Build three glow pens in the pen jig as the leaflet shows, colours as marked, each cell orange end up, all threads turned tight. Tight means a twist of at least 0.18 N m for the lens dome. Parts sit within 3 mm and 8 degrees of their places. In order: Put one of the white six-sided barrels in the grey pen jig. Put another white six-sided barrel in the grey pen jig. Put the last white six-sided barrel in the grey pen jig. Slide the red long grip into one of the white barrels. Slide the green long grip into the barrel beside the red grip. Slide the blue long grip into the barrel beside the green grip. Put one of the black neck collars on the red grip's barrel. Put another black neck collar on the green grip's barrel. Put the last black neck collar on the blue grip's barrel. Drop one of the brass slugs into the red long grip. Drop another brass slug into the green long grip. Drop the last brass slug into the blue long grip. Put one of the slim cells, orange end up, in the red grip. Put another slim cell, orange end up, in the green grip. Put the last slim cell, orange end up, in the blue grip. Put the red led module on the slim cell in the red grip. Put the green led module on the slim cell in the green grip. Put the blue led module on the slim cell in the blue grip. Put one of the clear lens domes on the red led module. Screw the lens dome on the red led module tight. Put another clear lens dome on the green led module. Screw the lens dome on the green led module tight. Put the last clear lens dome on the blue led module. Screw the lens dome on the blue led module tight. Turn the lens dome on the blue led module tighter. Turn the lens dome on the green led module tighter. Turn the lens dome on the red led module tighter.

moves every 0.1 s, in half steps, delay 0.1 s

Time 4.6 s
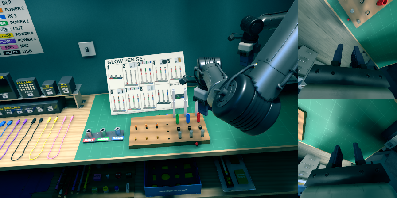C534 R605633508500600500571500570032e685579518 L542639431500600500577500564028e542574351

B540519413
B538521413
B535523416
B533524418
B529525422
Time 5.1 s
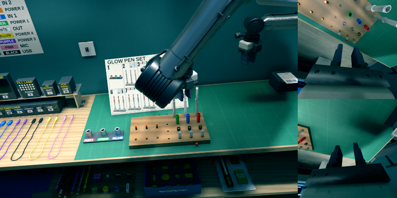C534 R608634511500600500591500542032e688579496 L523639459500600500594500535028e500574381

B526525426
B522523433
B519522439
B515520447
B512517454
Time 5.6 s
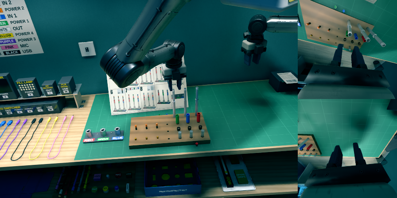C534 R611633508500600500598500521032e685579473 L516639477500600500599500513028e474574409

B509514462
B506510472
B504507482
B502503491
hold
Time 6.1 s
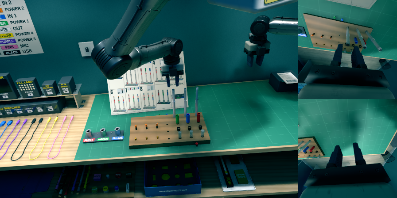C534 R613634504500600500600500508032e682579461 L515639485500600500600500500028e465574423

hold
hold
hold
hold
L500518500
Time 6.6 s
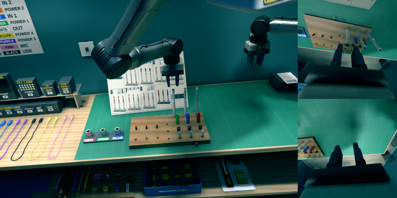C534 R613634504500600500600500508032e682579461 L515639485500600500600500500028e464574424

L500536500
L503552497
L503558497
L501552499
L500538500
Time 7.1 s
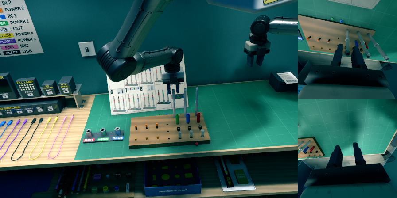C534 R613634504500600500600500508032e682579461 L515649485500600500600500500028e468577424

L500520500
hold
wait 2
L500500500500500500481
hold
hold
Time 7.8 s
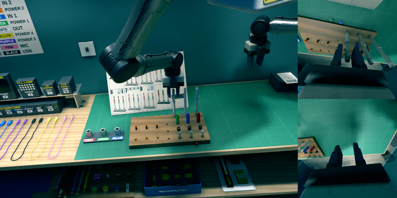C534 R613634504500600500600500508032e682579461 L515654485500600500600500500028e470578424

hold
hold
hold
L500484500
L500458500500500500497
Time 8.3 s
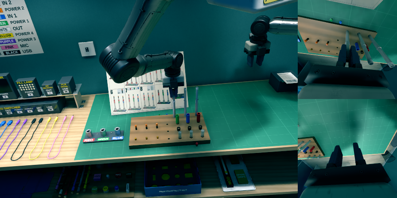C534 R613634504500600500600500508032e682579461 L515654485500600500600500500011e470578424

L477446497500500500497
L438454487500500500497
L403470480500500500497e438452465
L390482478e439448462
L390490478
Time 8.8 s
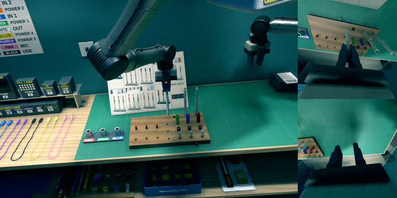C534 R613634504500600500600500508032e682579461 L505644483500600500600500500011e460571419

L389492477
L386490477
L387490478
L389492477
L389492477
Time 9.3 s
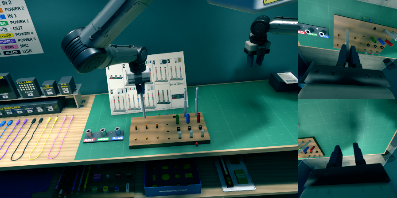C534 R613634504500600500600500508032e682579461 L476641478500600500600500500011e448559409

L387492478
L387490478
L389492477
L389492477
L389494477e485472495
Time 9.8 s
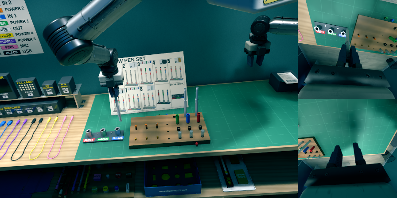C534 R613634504500600500600500508032e682579461 L450639473500600500600500500011e442550403

L387496478
L387498478
L392502477
L411512483
L444528488
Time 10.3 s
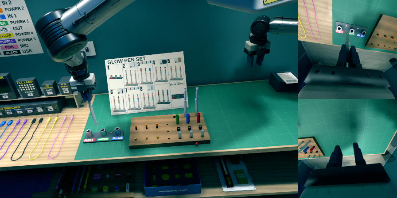C534 R613634504500600500600500508032e682579461 L418638467500600500600500500011e440545404

L476532495
hold
L500504500499502501500
hold
hold
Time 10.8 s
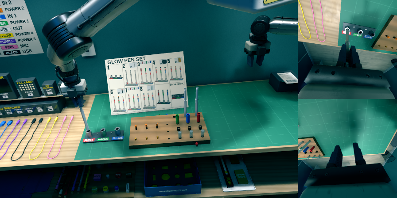C534 R613634504500600500600500508032e682579461 L410643466500600500600500500011e441549407

L500504500500498500500
L500506500500496500500
L501508499
L501510499
L499512499
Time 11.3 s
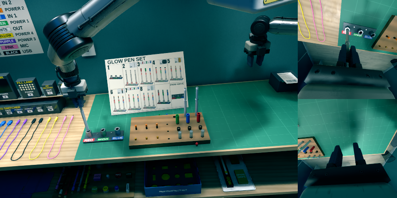C534 R613634504500600500600500508032e682579461 L411644466500600500600500501011e442549408

L500512500
L500512500
L500512500
L500512500
L500512500
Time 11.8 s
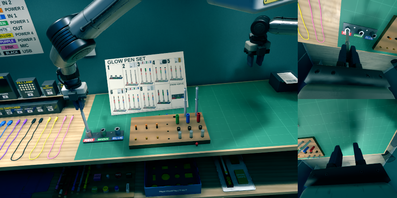C534 R613634504500600500600500508032e682579461 L410647465500600500600500501011e443551409

L500512500
L500512500
L500512500
L500512500
L500512500
